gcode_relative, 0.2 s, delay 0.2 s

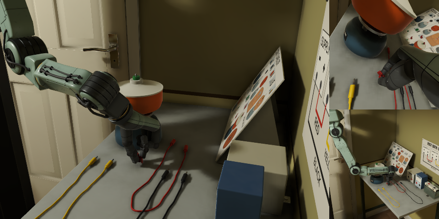R 556 -51 29, 0 0 -100, 39 92 0, 1, tips 19 42 149, 22 71 150, 8 53 81, -14 49 73. Base. Camera 900 -730 485, -34 86 -38, 93 36 -1

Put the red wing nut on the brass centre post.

G91 G1 X0.0 Y0.0 Z3.6 A0.0 B0.0 C0.0 S0.0
M100 (middle) 0.0 0.1 -1.4
M100 (ring) 0.0 0.8 -1.8
